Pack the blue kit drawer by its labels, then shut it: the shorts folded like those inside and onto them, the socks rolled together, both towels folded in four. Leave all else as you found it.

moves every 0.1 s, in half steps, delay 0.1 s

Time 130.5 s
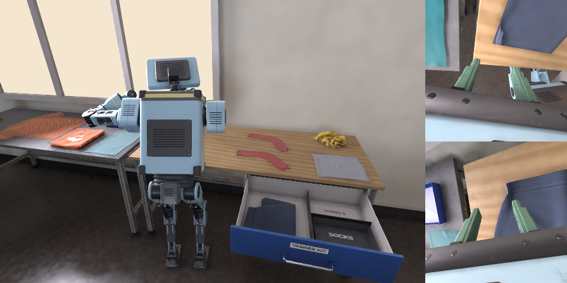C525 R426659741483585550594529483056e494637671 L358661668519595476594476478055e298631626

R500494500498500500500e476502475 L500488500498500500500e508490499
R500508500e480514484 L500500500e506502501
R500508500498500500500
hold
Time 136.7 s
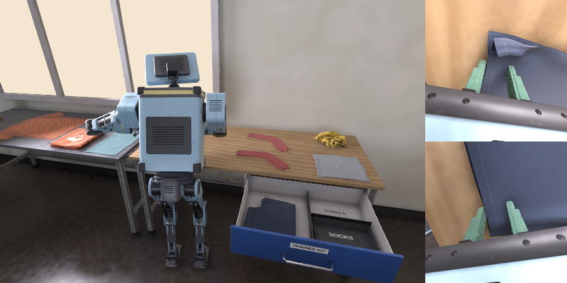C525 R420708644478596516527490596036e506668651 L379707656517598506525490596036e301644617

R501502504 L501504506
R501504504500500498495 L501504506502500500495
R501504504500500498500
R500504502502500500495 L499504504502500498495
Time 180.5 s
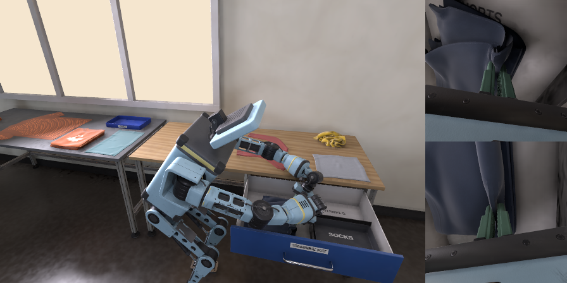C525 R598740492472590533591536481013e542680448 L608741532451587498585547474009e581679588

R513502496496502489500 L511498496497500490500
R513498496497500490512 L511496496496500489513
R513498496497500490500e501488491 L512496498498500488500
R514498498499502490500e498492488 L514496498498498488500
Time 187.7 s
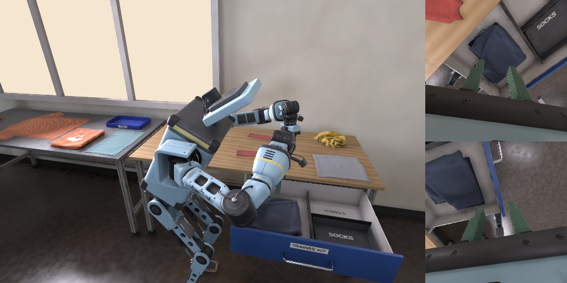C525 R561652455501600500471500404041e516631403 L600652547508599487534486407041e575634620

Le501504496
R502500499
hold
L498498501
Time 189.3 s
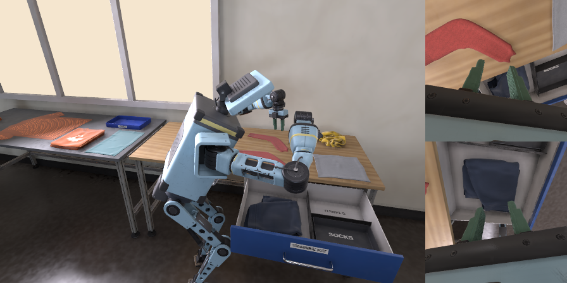C525 R598652513499600500510500401041e576630447 L598652613511599491567486427041e547634669

R498500498 B503504515
hold
B500500500
B501500502
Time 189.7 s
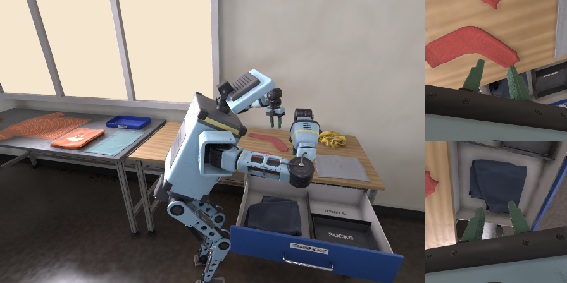C525 R599652517500600500513500401041e579630451 L597652617511599491569486429041e544634672

B501501505
B502502507
B502503508
B502503509
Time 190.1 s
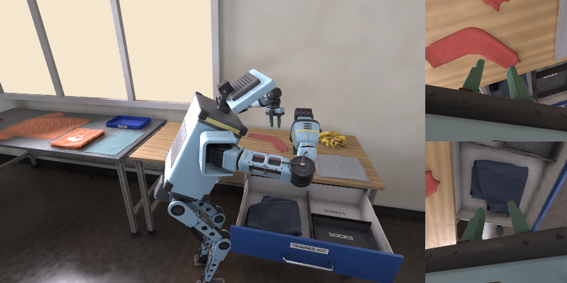C525 R600652520500600500515500401041e582630454 L596652620511599492571486431041e542634674

B503503510
B503503511
B503503513
B503503514
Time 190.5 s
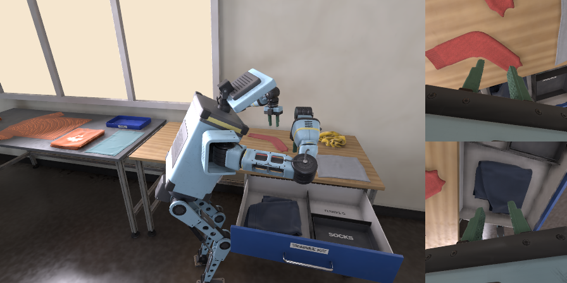C525 R602652526500600500518500402041e586630459 L595652625512599492573486433041e539634678

B503504514
B503504515
B504504516
B504504516
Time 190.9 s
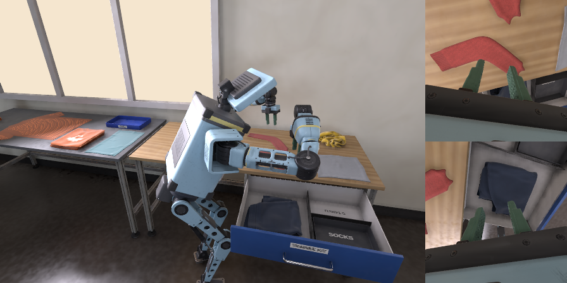C525 R604652533500600500523500403041e591630466 L592652632512599493576486437041e534634682

B504505517
B504505517
B504505517
B504505517
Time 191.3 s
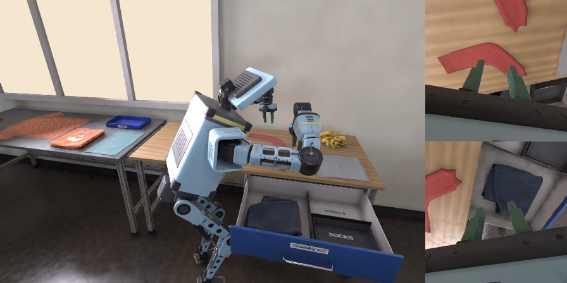C525 R606652542500600500528500404041e597630474 L589652641513599493579486441041e528634687

B504504517
B504504517
B504504517
B504504516
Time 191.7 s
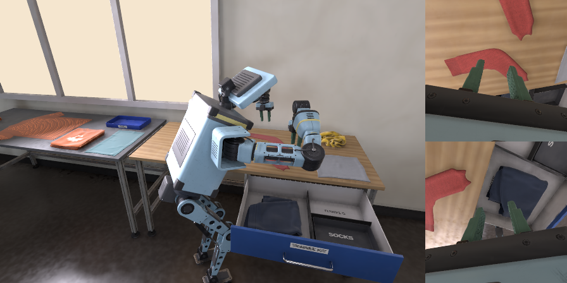C525 R608652550500600500532500405041e601630480 L586652647513599494582486444041e523634691

B503504515
B503504515
B503504514
B503504513
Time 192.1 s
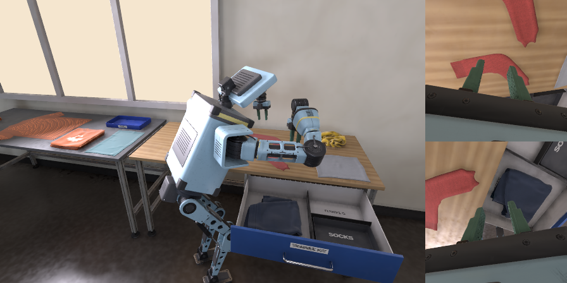C525 R609652559500600500537500407041e606630490 L581652655513599495585486449041e516634695

B503503512
B503503510
B502503509
B502502508
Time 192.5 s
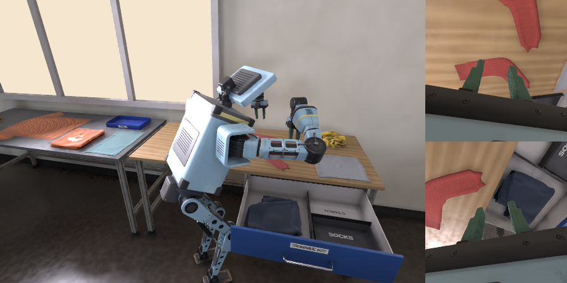C525 R609652565500600500540500408041e609630496 L579652660513599495586486452041e512634698

B502501507
B501501505
B500501504
hold
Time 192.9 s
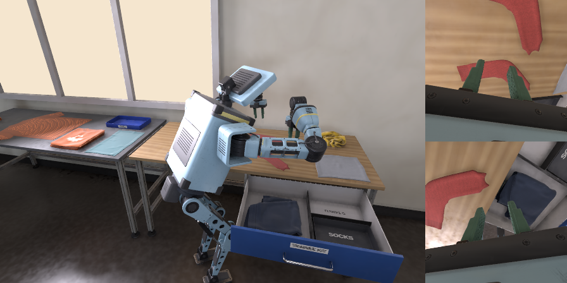C525 R609652568500600500542500409041e610630499 L577652662513599495587486453041e510634699

hold
hold
hold
hold
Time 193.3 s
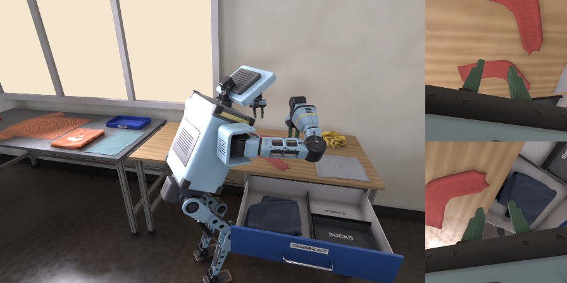C525 R609652568500600500542500409041e610630499 L577652662513599495587486453041e510634699

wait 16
E500497
E500490
E500487
hold
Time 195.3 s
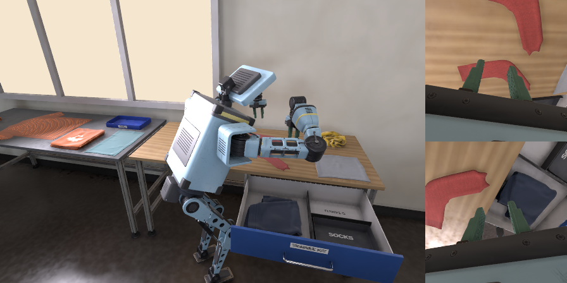C525 R609652568500600500542500409041e610630499 L577652662513599495587486453041e510634699

hold
hold
hold
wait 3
R502508510501502498500e500492500 L499508506
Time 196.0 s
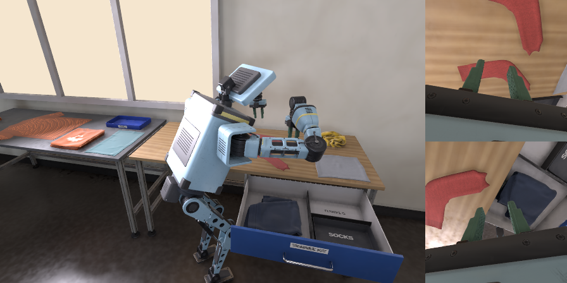C525 R609652568500600500542500409041e610630499 L577652662513599495587486453041e510634699

R503516521502502496500e500482504 L498516514e486496507
R504520530502504496500e502480510 L495522520502500501500e477488512
R505524537502504495504e501480516 L496524524e475486513
R506528545503504493500e502476521 L496528529502498501500e473486512
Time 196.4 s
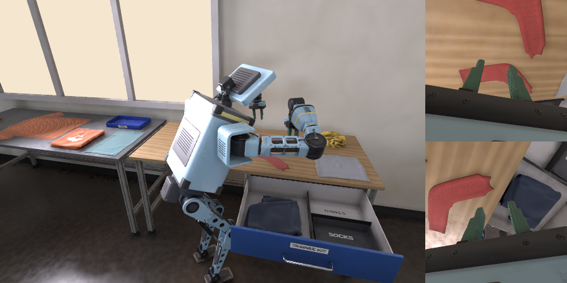C525 R610656573502600501540500408041e610627500 L577656666513599496587487453041e507633701

R507530552505506494500e501472527 L496532533e471490511
R509536557505508494500e502478534 L493538539502498501500e472500509
R510538564504508491505e502496545 L493540545504498502500
R508540570504508491500e501510555 L492542547
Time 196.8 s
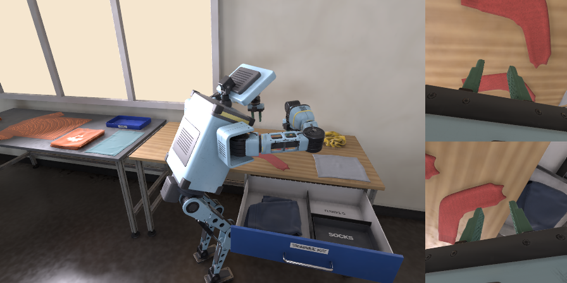C525 R612663585508600503535501406046e610622506 L575663674512599498588488454041e501631703

R509540572507508490497 L493542549504500500500
R511540573507508490500 L492544551504498500500
R511540573507510490500 L493542549504498502500
R511540573505510489500 L493544549504498502500
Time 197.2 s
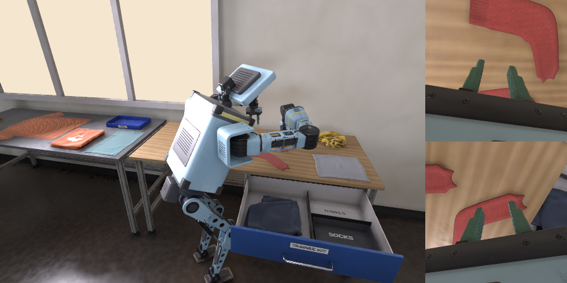C525 R615673603516598507528502404043e610626523 L574674686511599501589491455041e494635705

R511542573505508489500 L494544548
R511542573507508490500 L491546549504498502500
R510544570507508490504 L492546547504498502500
R511546569507510490500e477518564 L493546545504498500500
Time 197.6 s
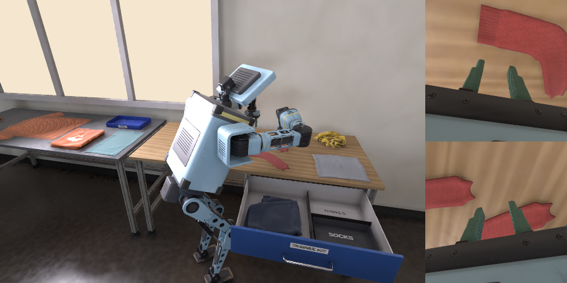C525 R617683619524597509522504403047e606631537 L572684697510599504589492456041e490638705

R509548568506510492497 L494548543
R509550563503506493500 L493550539504500502500
R507550558503504493500 L494552532
R506550549 L497546525
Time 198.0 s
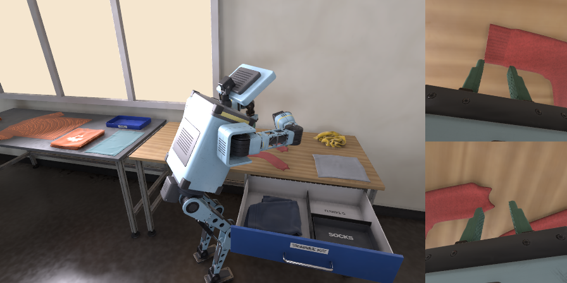C525 R619692631530595510517505402044e601634548 L571694705509599506590494456041e488640705

R504548539 L497544521
R503546528 L498540514
R502542519 L499534508
R502536510 L500528504
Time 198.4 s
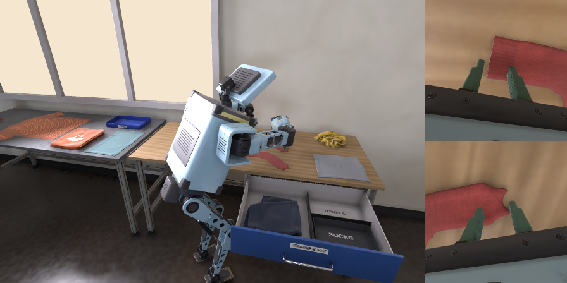C525 R620703639531594511517506402044e594640557 L570704709509599506590494456041e488643705

R500530504 L499524502
R501516503
R499504502 L500502500
L500504500
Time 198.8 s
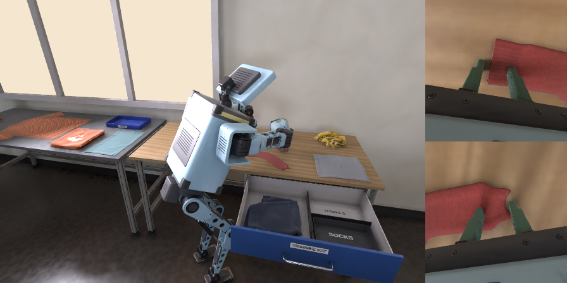C525 R620707640531594511517506402044e592644560 L570707709509599506590494456041e488645705

hold
R500502500500500500496 L500504500500500500494
R499504502
R500504504502500501493 L503504497499500497494
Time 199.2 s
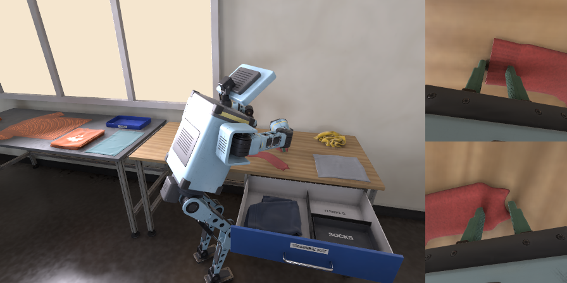C525 R620708640532594511517506402041e592644560 L570707709509599506590494456035e488645705

R500504504 L505504498
R500504504502500501496 L505504498499500497495
L506504496
R500504504502500501495 L506504496499500497494
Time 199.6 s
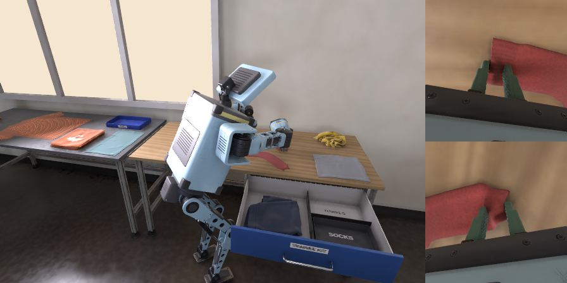C525 R620708641531594512517507402031e592644560 L571707709511599506590493456025e487645705

hold
R498504504502500501496 L505504498498500499495
R499504506 L505504498497500497500
R500504504502500501495 L505504498499500497495
